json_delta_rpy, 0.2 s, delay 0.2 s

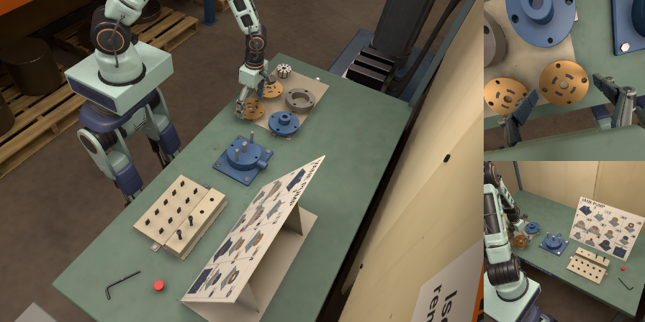R 369 256 35, 0 0 -100, -2 -100 0, 125. Base. Camera 809 -616 924, -29 55 -78, 86 51 4

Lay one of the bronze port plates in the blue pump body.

{}
